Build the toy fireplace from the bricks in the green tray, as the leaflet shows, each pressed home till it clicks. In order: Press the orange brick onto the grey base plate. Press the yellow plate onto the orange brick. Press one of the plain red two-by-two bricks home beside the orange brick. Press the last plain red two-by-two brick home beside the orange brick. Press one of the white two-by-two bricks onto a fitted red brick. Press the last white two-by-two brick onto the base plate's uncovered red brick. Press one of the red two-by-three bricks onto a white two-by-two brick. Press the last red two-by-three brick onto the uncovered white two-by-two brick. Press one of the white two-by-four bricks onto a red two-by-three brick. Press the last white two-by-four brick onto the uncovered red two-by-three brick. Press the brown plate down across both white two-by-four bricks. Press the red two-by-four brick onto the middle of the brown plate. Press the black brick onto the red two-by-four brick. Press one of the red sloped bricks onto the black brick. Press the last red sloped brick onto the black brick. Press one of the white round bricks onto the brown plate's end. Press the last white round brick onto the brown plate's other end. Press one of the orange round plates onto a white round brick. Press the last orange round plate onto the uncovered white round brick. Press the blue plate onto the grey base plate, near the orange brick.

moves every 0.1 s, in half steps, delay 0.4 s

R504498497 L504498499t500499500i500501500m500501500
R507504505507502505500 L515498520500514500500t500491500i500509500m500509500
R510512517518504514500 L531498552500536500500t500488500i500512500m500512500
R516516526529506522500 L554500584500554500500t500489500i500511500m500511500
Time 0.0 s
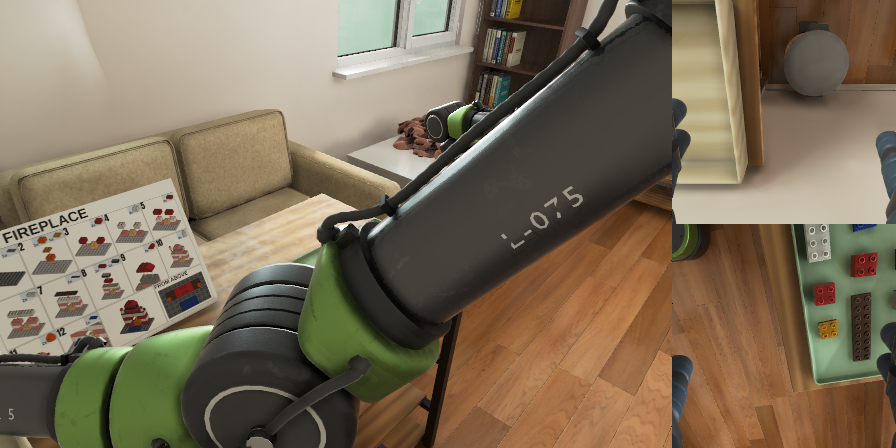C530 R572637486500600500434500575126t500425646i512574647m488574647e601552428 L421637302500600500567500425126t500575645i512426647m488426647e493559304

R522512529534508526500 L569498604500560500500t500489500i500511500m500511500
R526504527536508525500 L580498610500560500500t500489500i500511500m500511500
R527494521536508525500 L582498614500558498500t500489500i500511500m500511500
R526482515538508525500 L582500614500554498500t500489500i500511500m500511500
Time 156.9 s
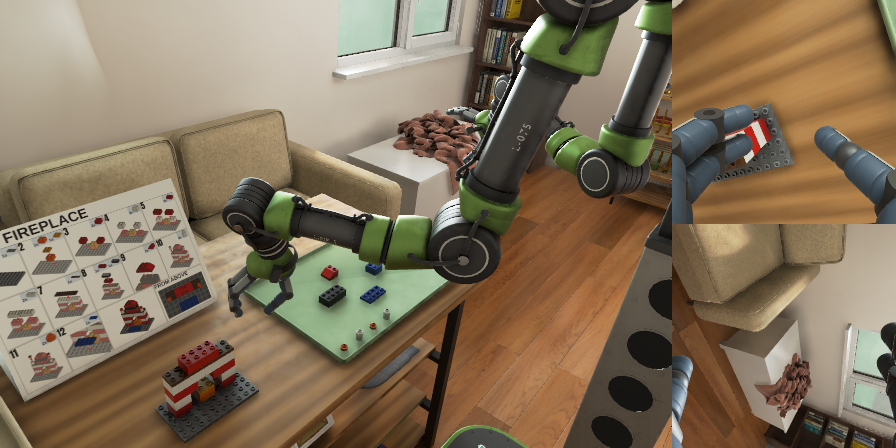C530 R594621594456550574466414538126t500425646i512574647m488574647e644597481 L466656437467594506592531522042t500530645i512471646m488471647e551596406

L536508542474612500500
L536508544471610498500
L536508544471610496500
L536506546471610494500
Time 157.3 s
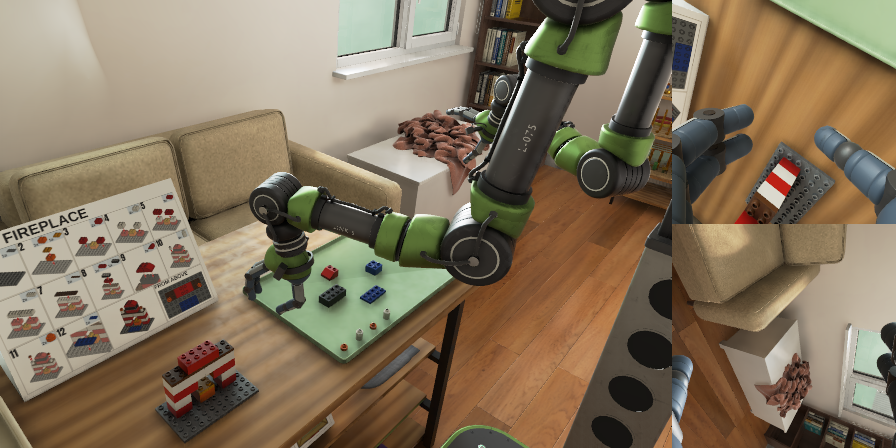C530 R594621594456550574466414538126t500425646i512574647m488574647e644597481 L472657445464591519582540459042t500530645i512471646m488471647e556597406

L536506544473610494500
L536506546477612495500
L536508544479612495500
L536508544481612496500
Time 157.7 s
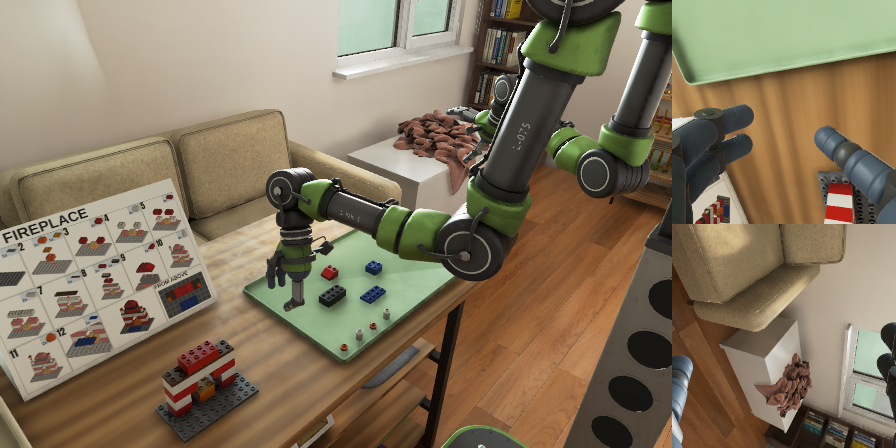C530 R594621594456550574466414538126t500425646i512574647m488574647e644597481 L479659452480595523538529412042t500530645i512471646m488471647e556596408

L536508544486612498500
L536508544488612498500
L536508544490612499500
L536508544492612501500
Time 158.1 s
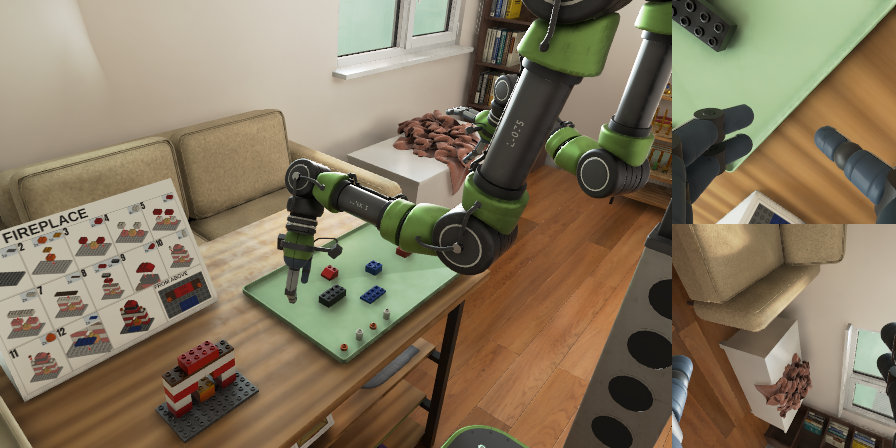C530 R594621594456550574466414538126t500425646i512574647m488574647e644597481 L485660460497599516475515404042t500530645i512471646m488471647e556596411

L538508543494610501500
L538510543496606503500
L536514544498602502500
L536518542501596504500
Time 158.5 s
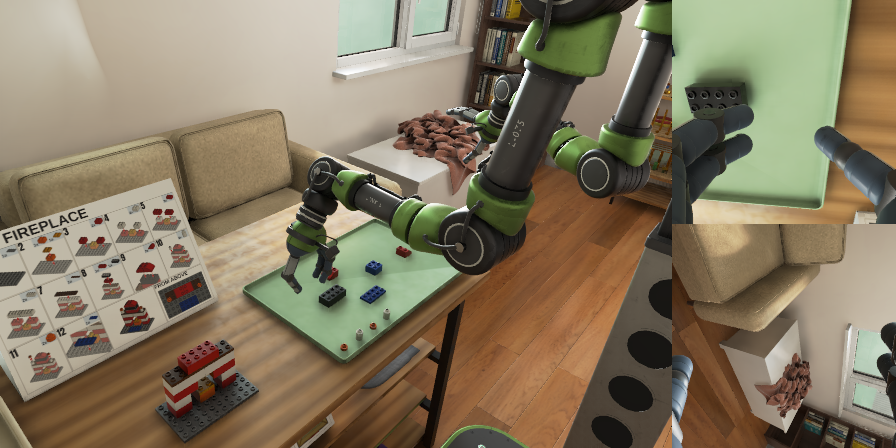C530 R594621594456550574466414538126t500425646i512574647m488574647e644597481 L491662468506600506421508440042t500530645i512471646m488471647e559597411

L534524540503590506500
L531530536507584505500
L526542527507574505500
L521548519509564505500
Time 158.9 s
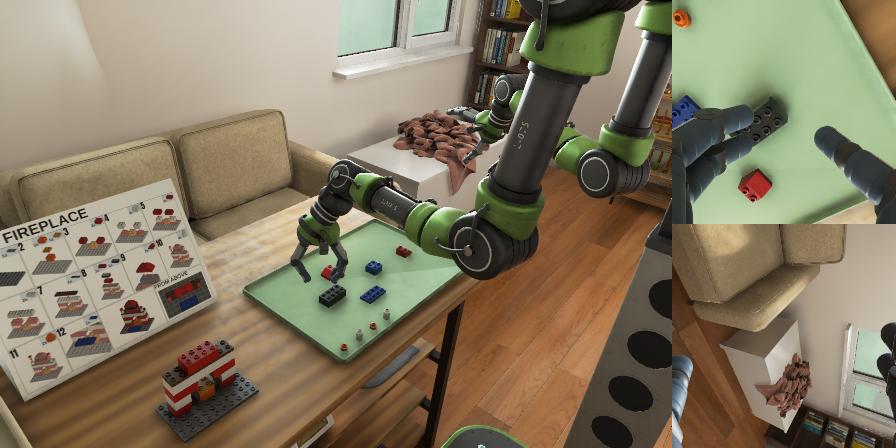C530 R594621594456550574467414538126t500425646i512574647m488574647e644597481 L497663475507600499401507492042t500530645i512471646m488471647e562597408

L514538510507542505500
L506522503
hold
hold
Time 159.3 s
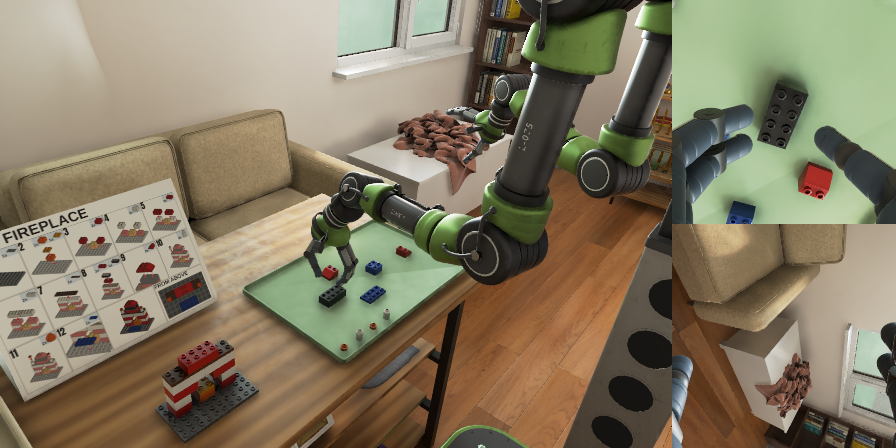C530 R594621594456550574467414538126t500425646i512574647m488574647e644597481 L503669482502600497413503549042t500530645i512471646m488471647e564597405

hold
hold
hold
L501522496
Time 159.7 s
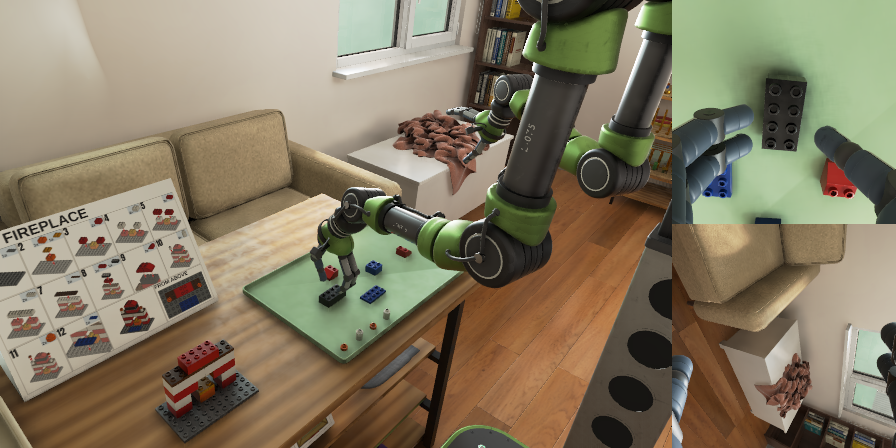C530 R594621594456550574466414538126t500425646i512574647m488574647e644597481 L504674484499600499423500564042t500530645i512471646m488471647e565597404

L501544496t500496500i500504500m500504500
L501546496500502500500t500489500i500511500m500511500
L500532498t500494499i500505499m500505499
L500516500t500498500i500502500m500502500
Lt500496499i500503499m500504499
Lt500485495i500512497m500513496
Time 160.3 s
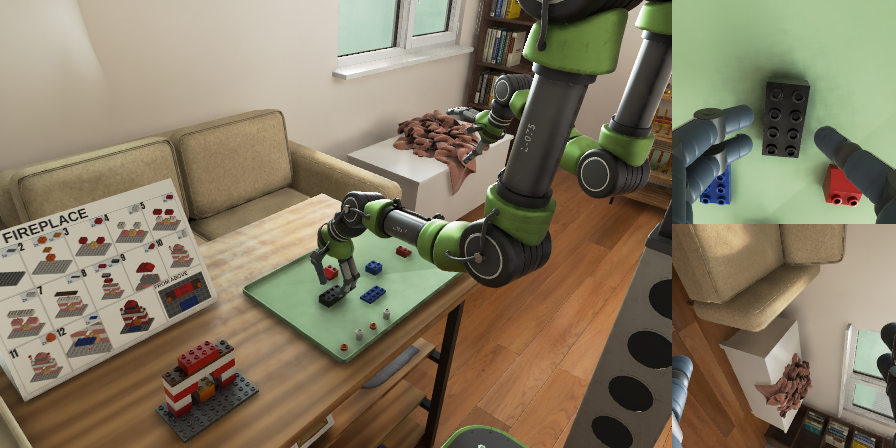C530 R594621594456550574467414538126t500425646i512574647m488574647e644597481 L504677484500600499423500564041t500529645i512471646m488471647e565597404

L500498498t500476490i500519494m500520493
L502488498t500475489i500520493m500521493
L502478498
L502460498t500477490
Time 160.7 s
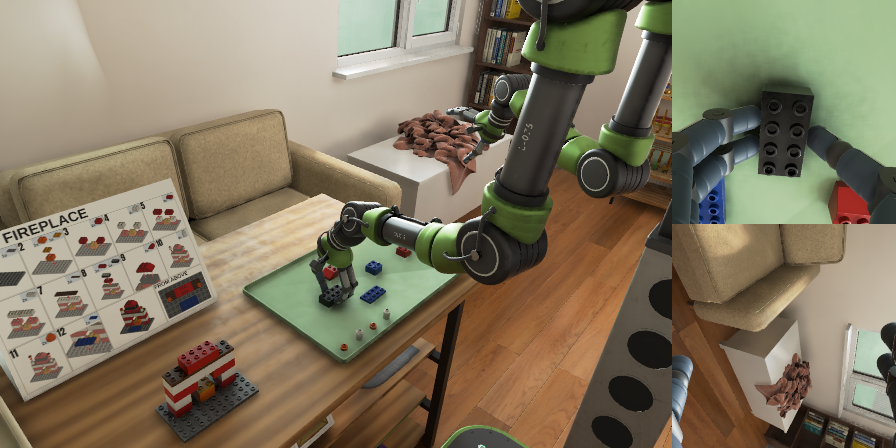C530 R594621594456550574467414538126t500425646i512574647m488574647e644597481 L504682484500600499424500565030t500523645i512477646m488477646e564597406

L502452498
L500460498
hold
hold
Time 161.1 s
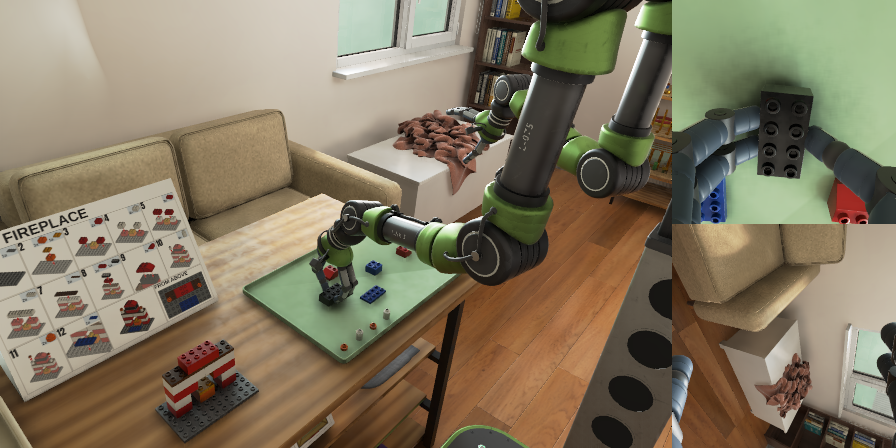C530 R594621594456550574466414538126t500425646i512574647m488574647e644597481 L504680484500600500424500565025t500521644i512478646m488478646e564597405

hold
L486482484499474496500
L471466468499450492500
L464460456499428490500
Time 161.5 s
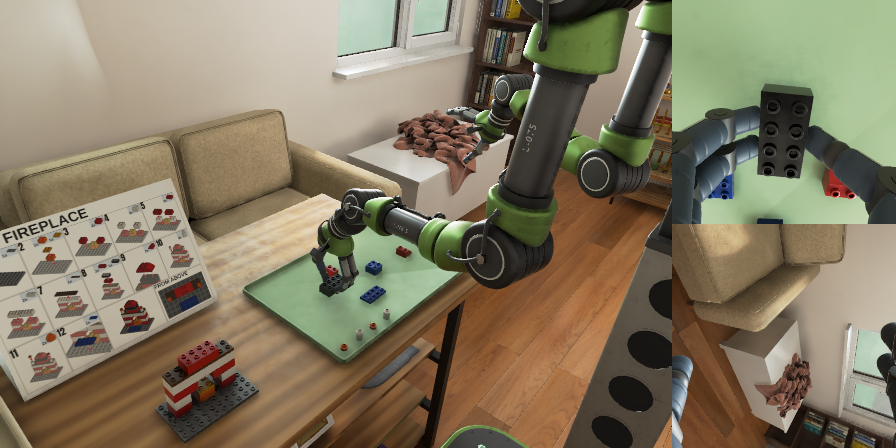C530 R594621594456550574467414538126t500425646i512574647m488574647e644597481 L504674484499600500424500565025t500521644i512478646m488478646e566597403

L465468452500418488500
L465478452504410487500
L466482454507406489500
L466484454511400490500
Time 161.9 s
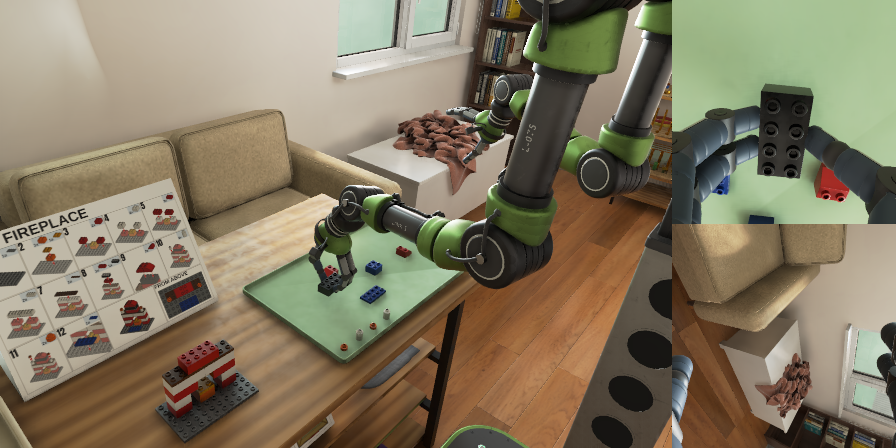C530 R594621594456550574467414538126t500425646i512574647m488574647e644597481 L502671482502600499416502555025t500521644i512478646m488478646e565597404

L466486454515394490500
L465486452517390492500
L465486452519390491500
L467486452521390493500
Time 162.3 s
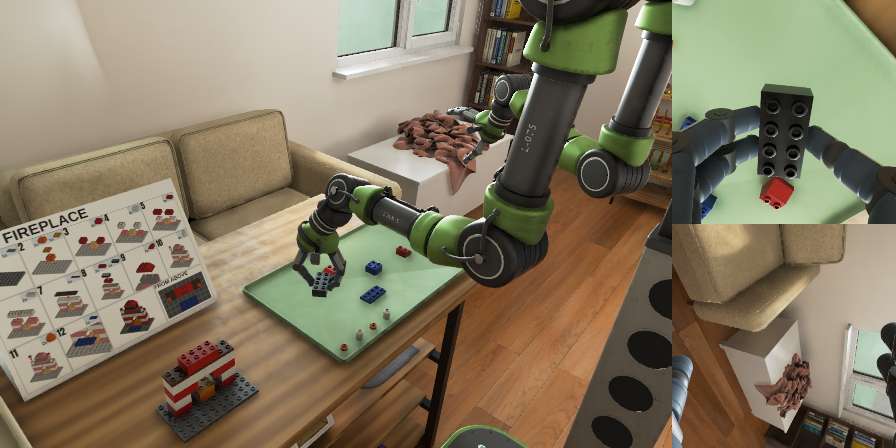C530 R594621594456550574467414538126t500425646i512574647m488574647e644597481 L496667474509600505401508507025t500521644i512478646m488478646e564597405

L469486452523390493500
L471486451523390493500
L469486452523388491500
L469488454523388489500
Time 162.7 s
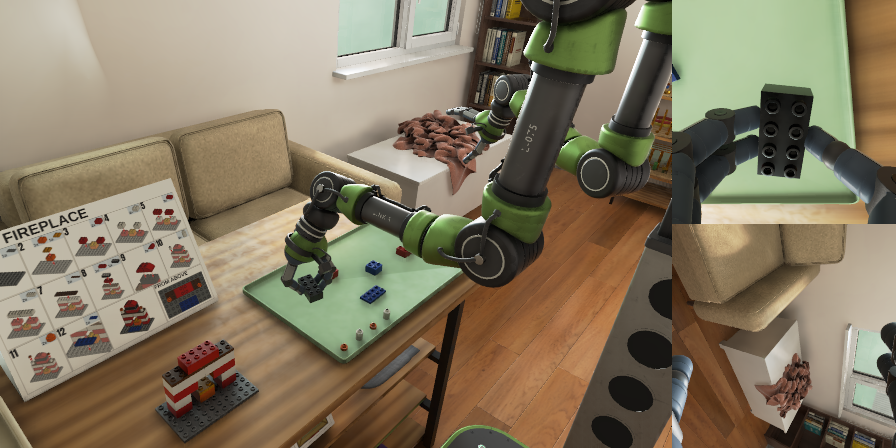C530 R594621594456550574467414538126t500425646i512574647m488574647e644597481 L490665466507598520416516448025t500521644i512478646m488478646e563597405

L468488456523388489500
L468488456520390487500
L468486458518390487500
L470486458516388486500
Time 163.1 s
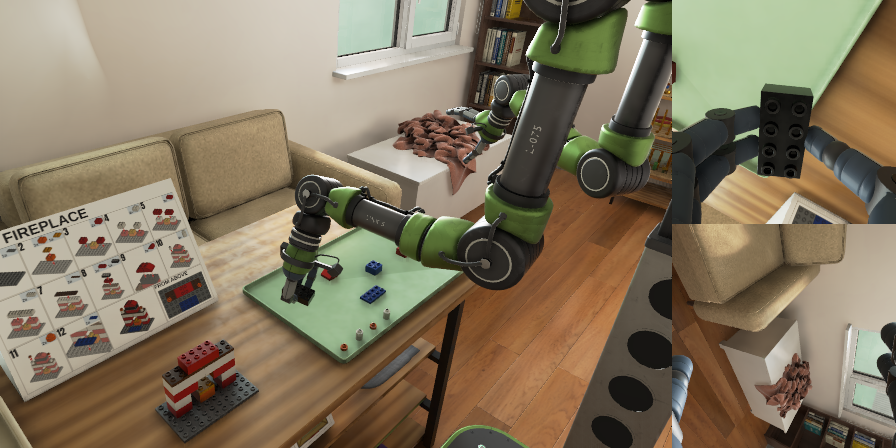C530 R594621594456550574467414538126t500425646i512574647m488574647e644597481 L485663460495594533458528413025t500521644i512478646m488478646e564597404

L470486458516388486500
L470486458514388486500
L470486460514388484500
L468484460512388482500
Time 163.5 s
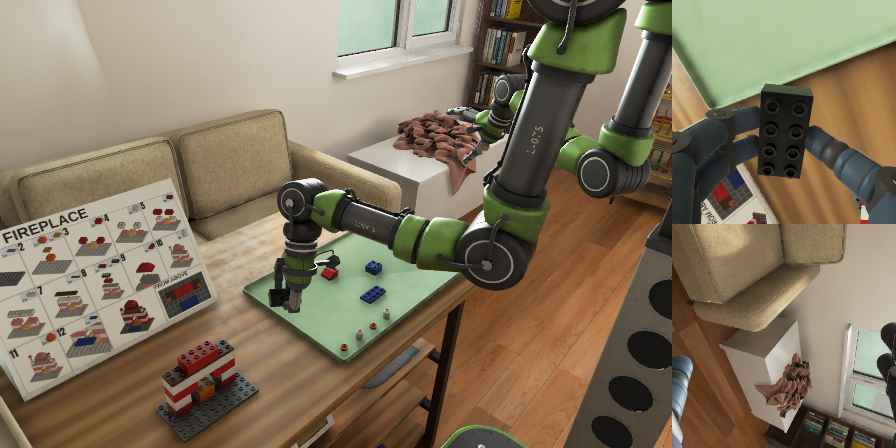C530 R594621594456550574466414538126t500425646i512574647m488574647e644597481 L478660451475590536529542414025t500521644i512478646m488478646e562597404

L466484460513390480500
L464486458513390478500
L462486459513390478500
L464486458513388476500
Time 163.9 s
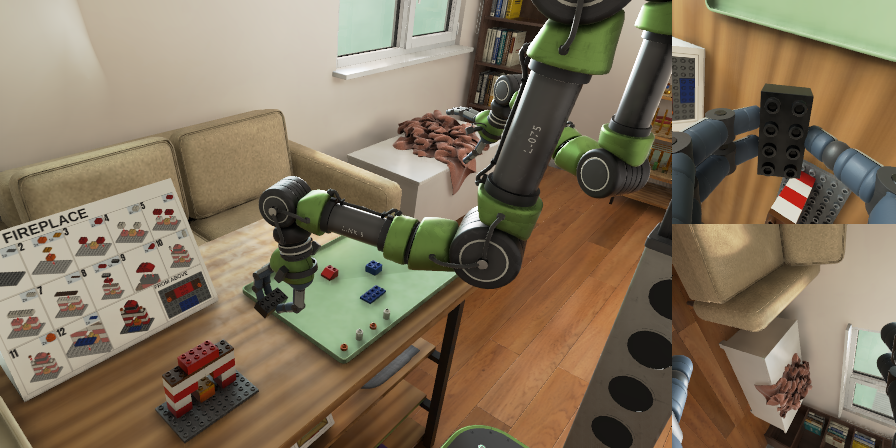C530 R594621594456550574466414538126t500425646i512574647m488574647e644597481 L473658444463590523578544456025t500521644i512478646m488478646e559597405

L464484458513388478500t500478491i500520493m500521492
L464484458513388478500
L466486456513390480500
L464486456513390480500
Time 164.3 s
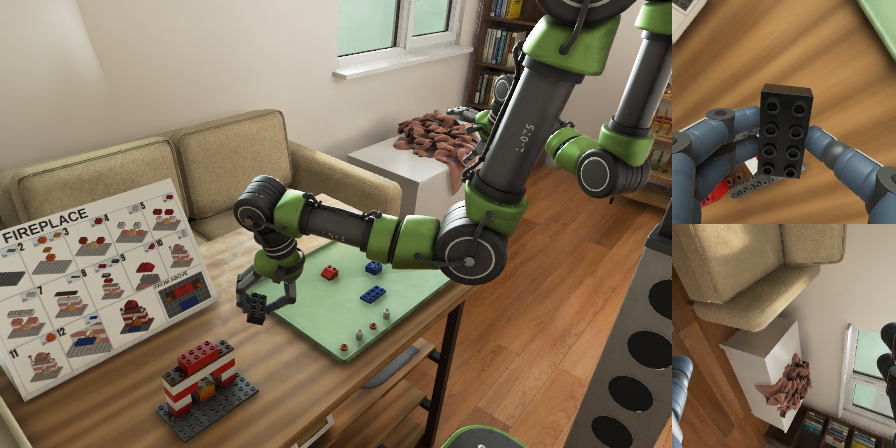C530 R594621594456550574466414538126t500425646i512574647m488574647e644597481 L467656438464593507593535510025t500521644i512478646m488478646e552596406

L466486456514390482500
L464484456512390484500
L466484456512392486500
L466486456511398490500
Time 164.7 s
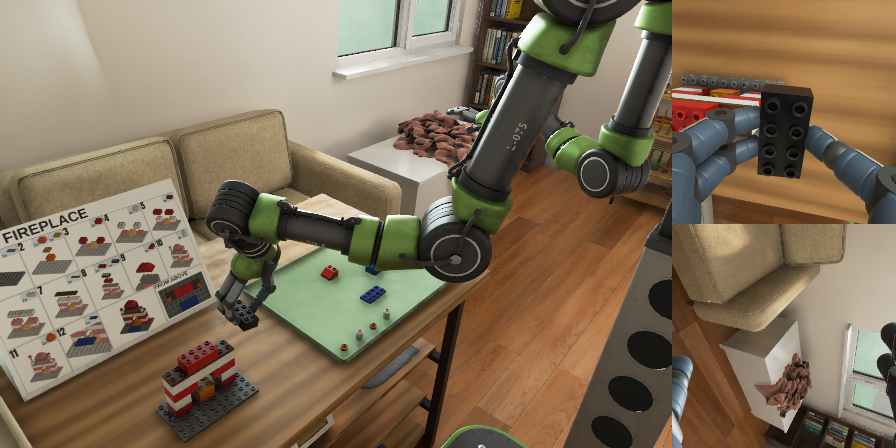C530 R594621594456550574466414538126t500425646i512574647m488574647e644597481 L460653430479597493564519574025t500521644i512478646m488478646e546595405

L466488456509402493500
L462492457508410497500
L462496457506414499500
L466512458504422501500
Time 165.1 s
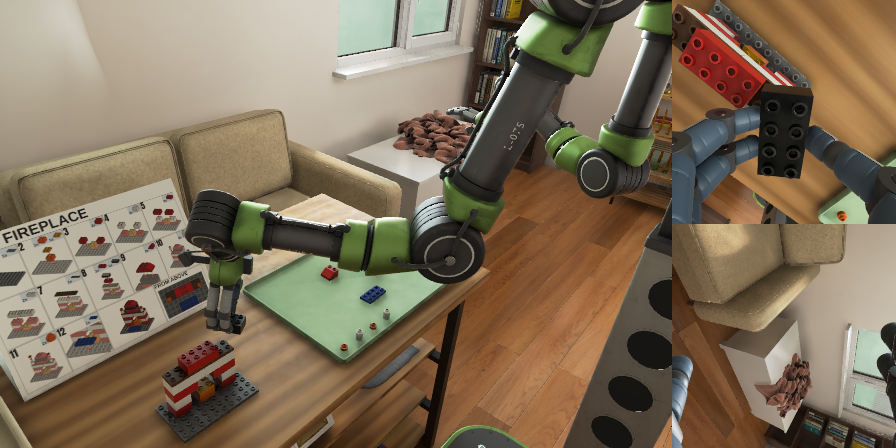C530 R594621594456550574466414538126t500425646i512574647m488574647e644597481 L454651422494599492507509599025t500521644i512478646m488478646e542594403

L475524463500430502500
L485522476500452502500
L494512487
hold
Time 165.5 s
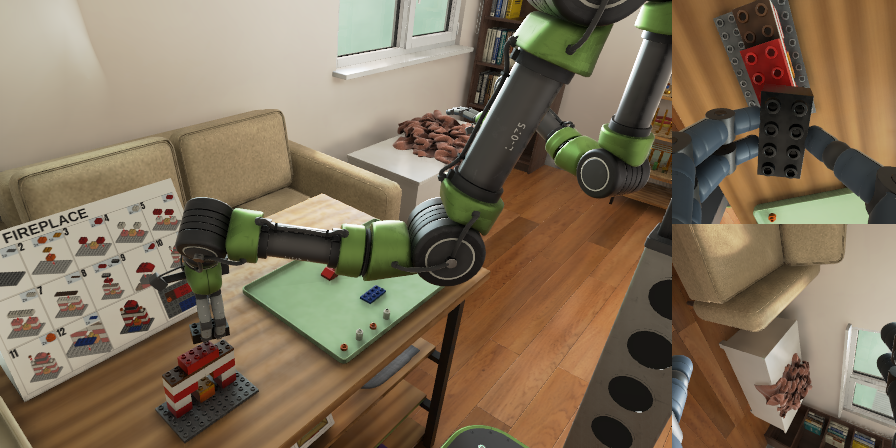C530 R594621594456550574466414538126t500425646i512574647m488574647e644597481 L448650415502600496453504588025t500521644i512478646m488478646e541594401

L504500499498500502500
hold
L502498500
L502500500
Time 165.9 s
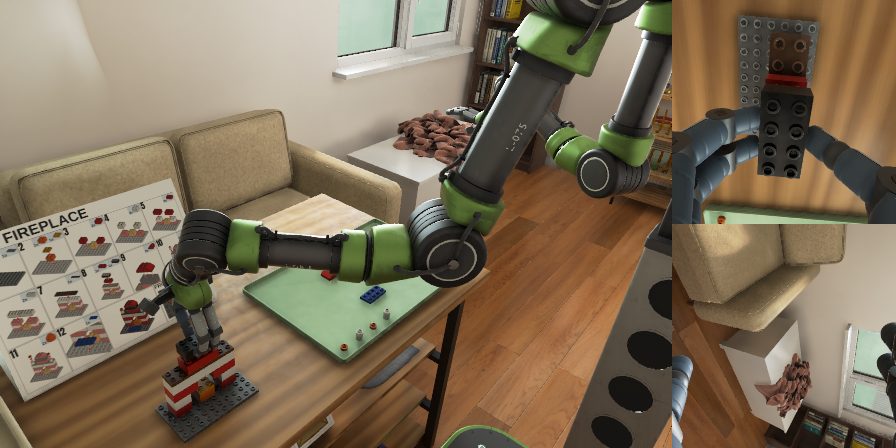C530 R594621594456550574466414538126t500425646i512574647m488574647e644597481 L444653410503600498428503569025t500521644i512478646m488478646e542594401

L502502498
L504504499500498500500
L504504499
L502504500
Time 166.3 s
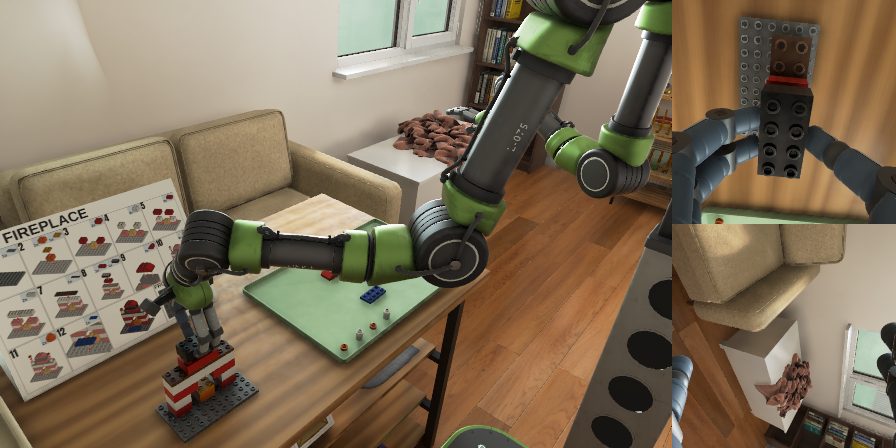C530 R594621594456550574466414538126t500425646i512574647m488574647e644597481 L444654410502600497427503569025t500521644i512478646m488478646e542594401

L502504500
L502506500
L502510500
L504514499
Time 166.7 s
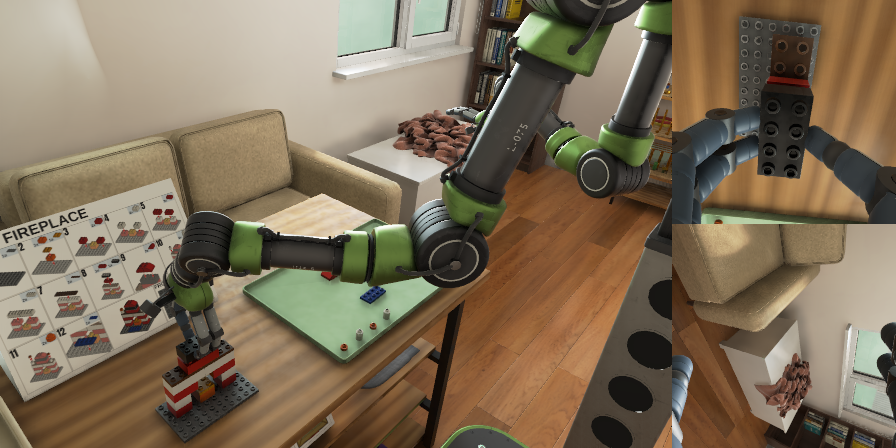C530 R594621594456550574466414538126t500425646i512574647m488574647e644597481 L444654410502600497427503568025t500521644i512478646m488478646e542594401

L504520499
L504524499
L506528499
L506530497t500477490i500519493m500520493
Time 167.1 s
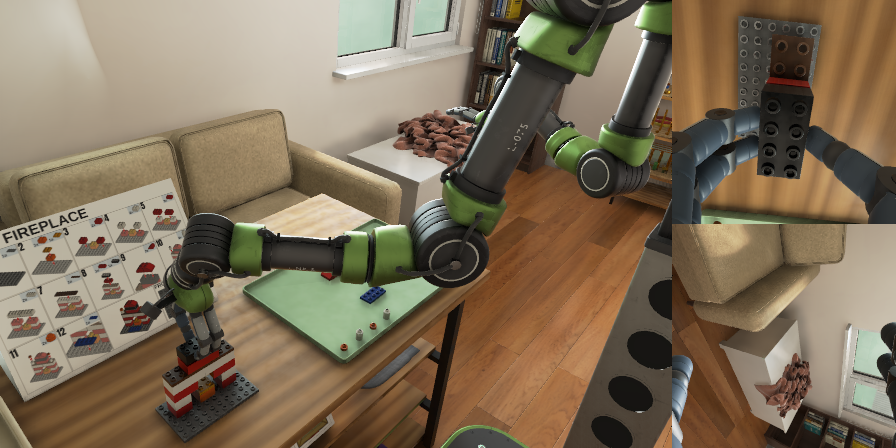C530 R594621594456550574466414538126t500425646i512574647m488574647e644597481 L444655410502600497427503568025t500521644i512478646m488478646e542594401

hold
hold
hold
L506512497t500488496i500510497m500511497
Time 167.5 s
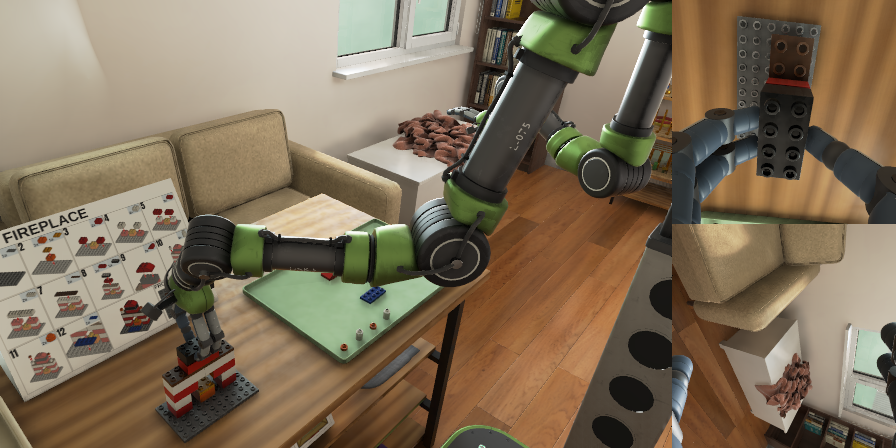C530 R595621594456550574467414538126t500425646i512574647m488574647e644597481 L444656410501600497427503568025t500520644i512478646m488478646e542594401

L504500497t500501500i500501500m500501500
L504498497t500501500i500499500m500499500
L504498499t500502500i500497500m500497500
L504486499t500503500i500496500m500496500
L506470501500506500500t500500499i500499500m500499500
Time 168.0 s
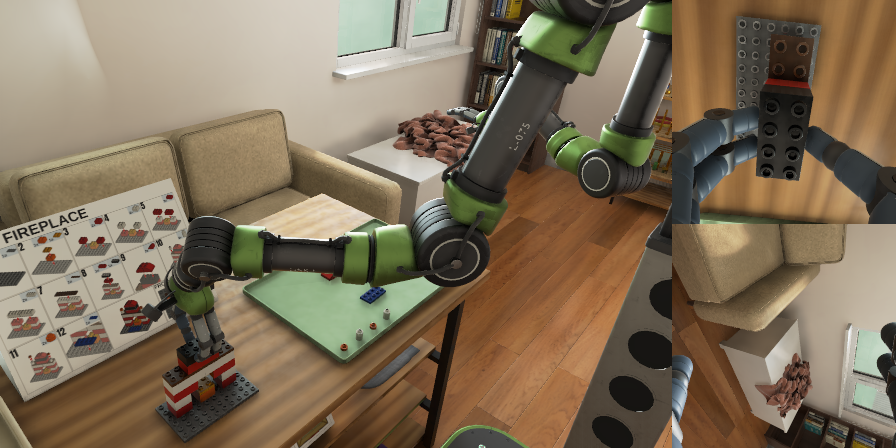C530 R594621594456550574467414538126t500425646i512574647m488574647e644597481 L444656410501600497427503568026t500521643i512478645m488478646e542594401

L514454516500526500500t500502500i500498500m500498500
L529448534500552498500t500504501i500498500m500497500
L545460552499574496500t500505502i500497501
L559478565497586496500t500505502
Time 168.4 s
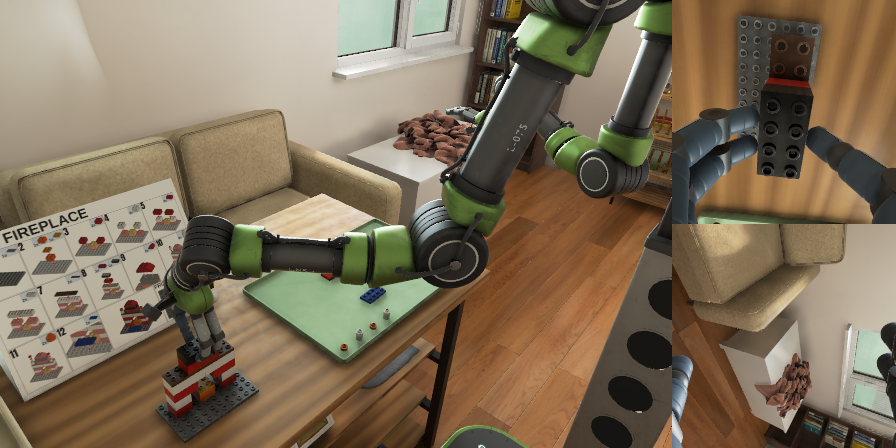C530 R594621594456550574466414538126t500425646i512574647m488574647e644598481 L444655410502600497427504568033t500524643i512474646m488474646e543594401

L568496571498594498500
L571506575498598500500i500499500
L571512577498602502500t500501500
L571514577499604504500
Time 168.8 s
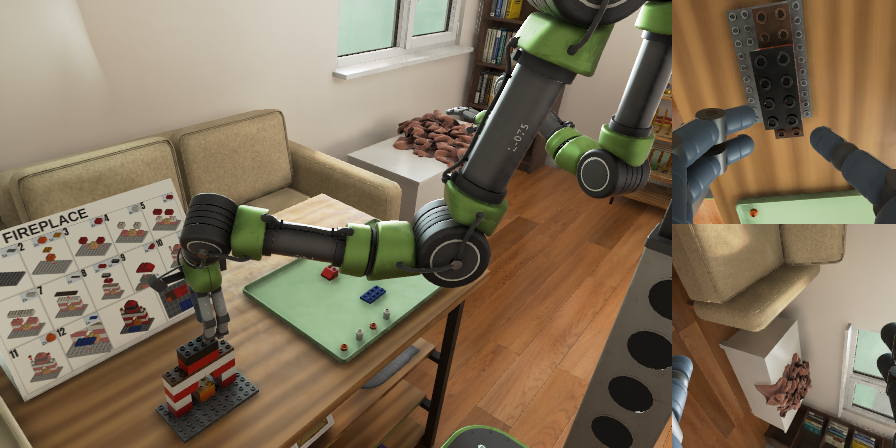C530 R594621594456550574466414538126t500425646i512574647m488574647e644597481 L448648415502600496446504584038t500527644i512472646m488472646e543594401

L571516577497608508500
L569516575498610512500
L569516575498610516500
L570516573498610518500
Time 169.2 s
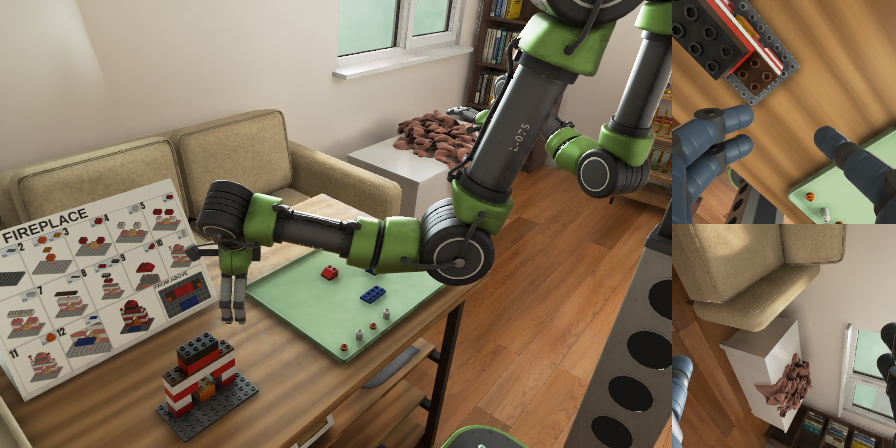C530 R594621594456550574466414538126t500425646i512574647m488574647e644597481 L461649429497600493507507600042t500530645i512471646m488471646e546595403

L570514573497610523500
L570514573497610525500
L569514573498610529500
L569516573496610529500
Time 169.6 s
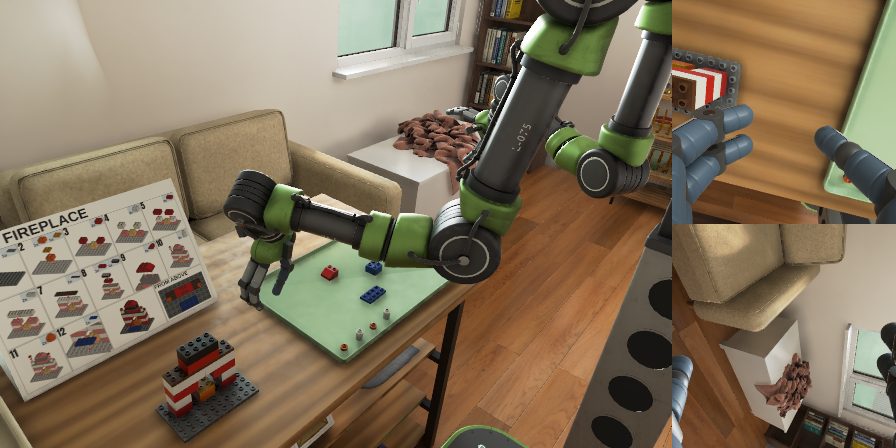C530 R594621594456550574466414538126t500425646i512574647m488574647e644597481 L472652442485599497565512575042t500530645i512471646m488471646e551596406

L569516573496610527500
L568516571493610523500
L568514571491612521500
L566514572488612518500
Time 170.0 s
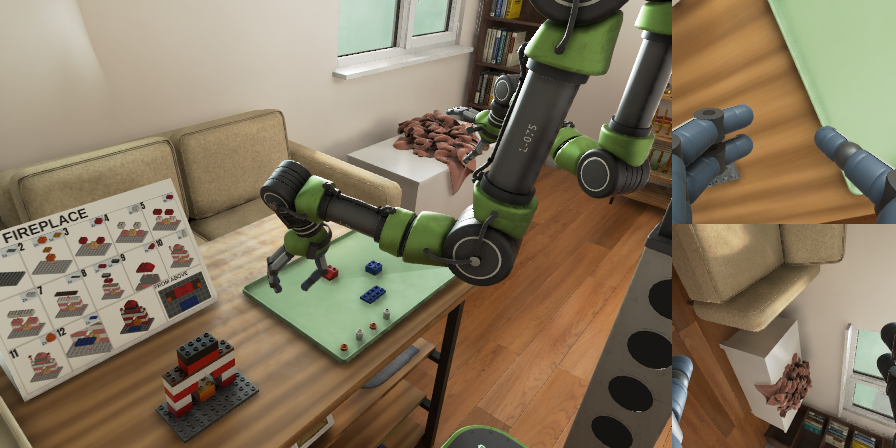C530 R594621594456550574466414538126t500425646i512574647m488574647e644597481 L483654455471595509594527520042t500530645i512471646m488471646e558597406

L566514572484612514500
L565514574482610513500
L565514574477610509500
L565514574475610505500
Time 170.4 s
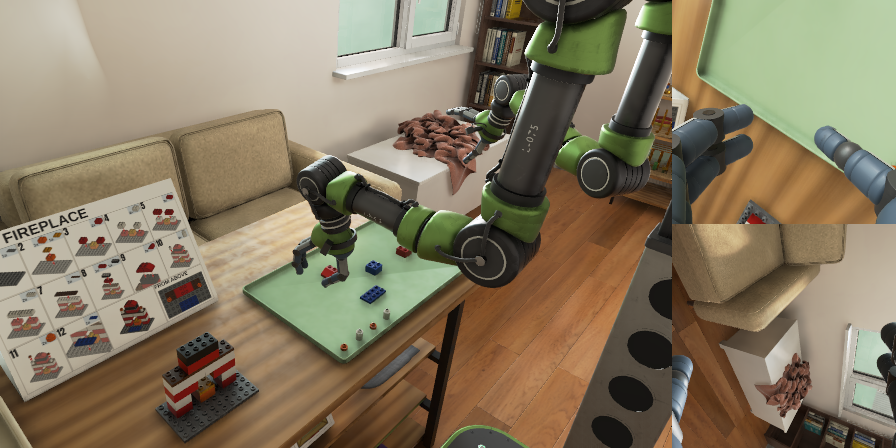C530 R594621594456550574466414538126t500425646i512574647m488574647e644597481 L495657469469592525582539458042t500530645i512471646m488471646e562597405

L565514574472610504500
L565512574470610504500
L565512576472612504500
L567512576474612504500
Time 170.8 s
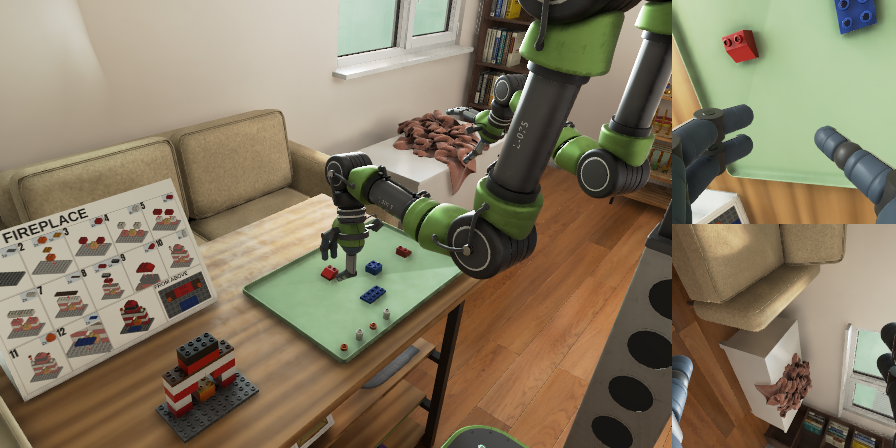C530 R594621594456550574466414538126t500425646i512574647m488574647e644597481 L506660482481593531534536413042t500530645i512471646m488471646e561597409

L567512576476612505500
L567512576478612505500
L567512576483612506500
L565514574485612506500
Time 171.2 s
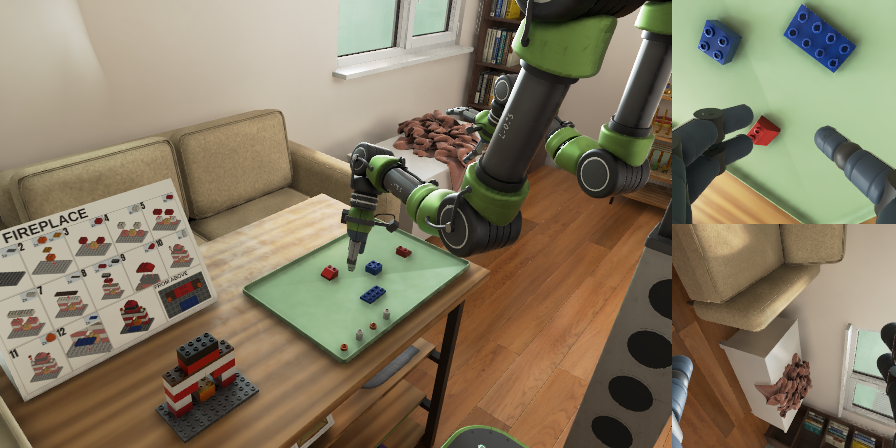C530 R594621594456550574466414538126t500425646i512574647m488574647e644597481 L517663495497598521471519406042t500530645i512471646m488471646e559595419

L567514574487612506500
L567514576489612506500
L569514575493608505500
L567514576497604505500
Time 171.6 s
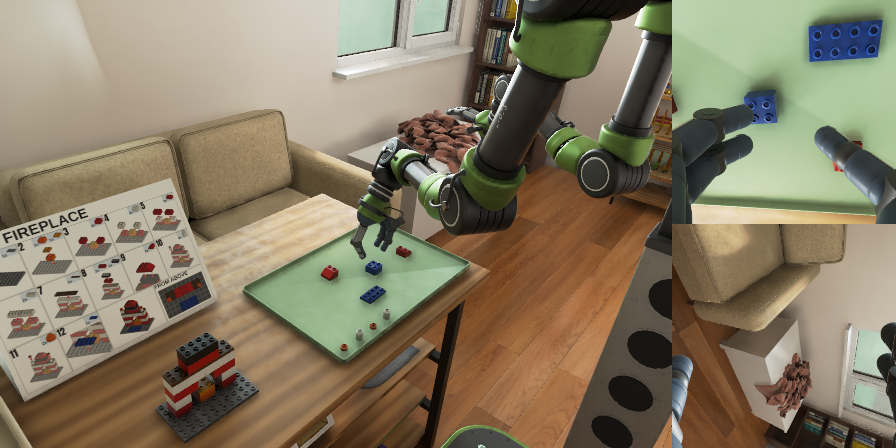C530 R594621594456550574467414538126t500425646i512574647m488574647e644597481 L529665508504600508418508443042t500530645i512471646m488471646e560593430

L566516572501596504500
L564518570504590501500
L554526559506580499500
L543530547506570499500
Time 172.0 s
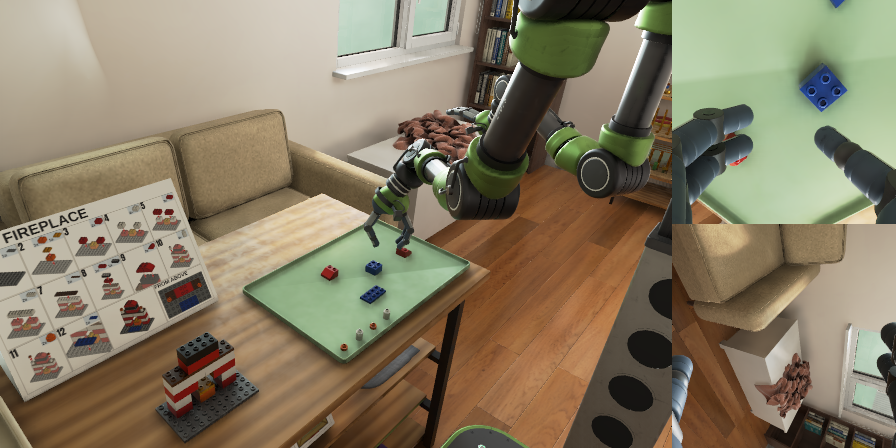C530 R594621594456550574467414538126t500425646i512574647m488574647e644597481 L540668521502600498400502505042t500530645i512471646m488471646e564590437

L526524525504546499500
L512512511
hold
hold
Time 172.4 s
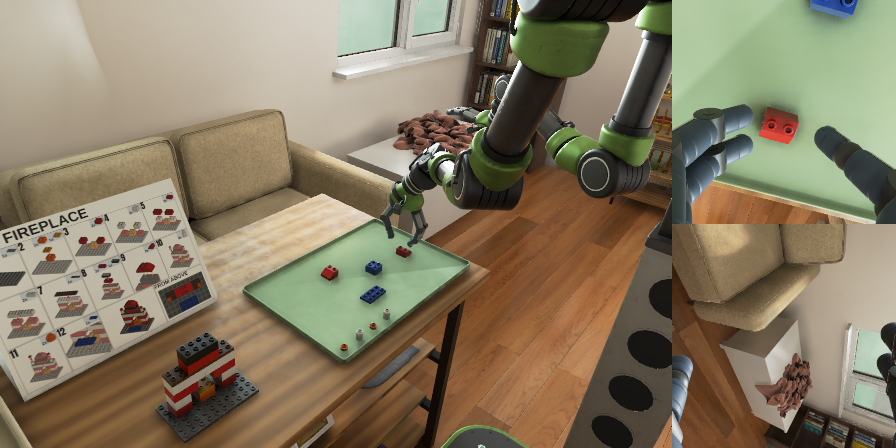C530 R594621594456550574467414538126t500425646i512574647m488574647e644597481 L551672533500600498416501555042t500530645i512471646m488471646e567588442

hold
hold
hold
hold
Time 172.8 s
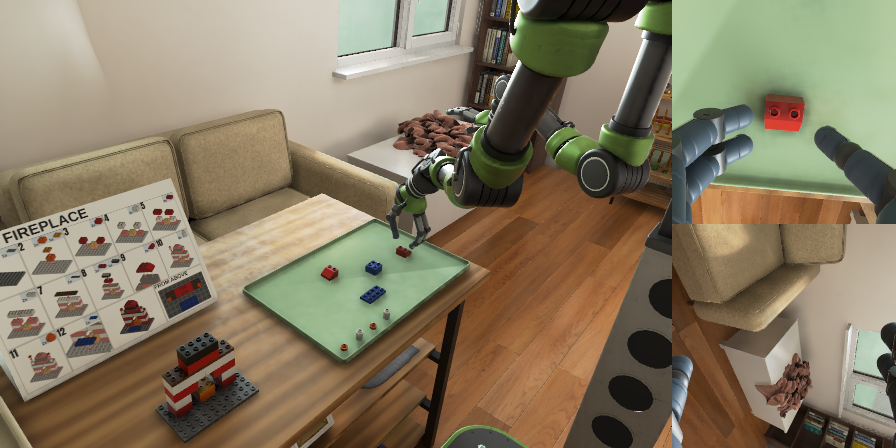C530 R594621594456550574467414538126t500425646i512574647m488574647e644597481 L553674536499600499425500567042t500530645i512471646m488471646e567587444

L497500496
hold
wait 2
L501524496
L501548496t500496500i500504500m500503500
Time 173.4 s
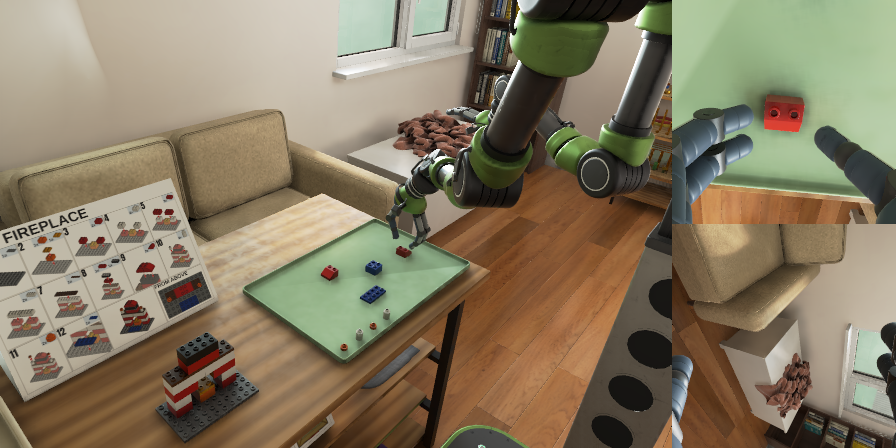C530 R594621594456550574467414538126t500425646i512574647m488574647e644597481 L553674536500600499425500566042t500530645i512471646m488471646e567587443

L501550496t500489500i500511500m500511500
L500534498t500494498i500505499m500504499
L500516498t500498500i500502500m500501500
Lt500497500i500503500m500502500
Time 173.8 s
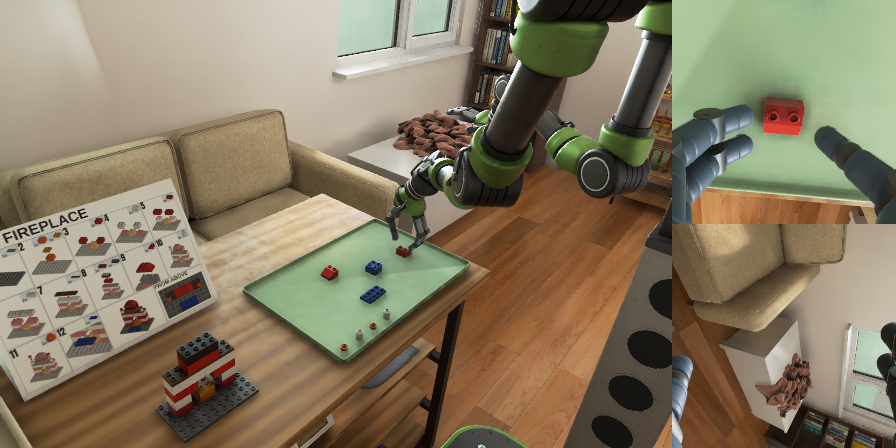C530 R594621594456550574467414538126t500425646i512574647m488574647e644597481 L553676535500600499425500566042t500530645i512471646m488471646e567587444

Lt500486496i500511497m500511497
L500496498t500477491i500518494m500518495
L500488498t500475488i500520492m500520493
L500478498t500476489m500520493
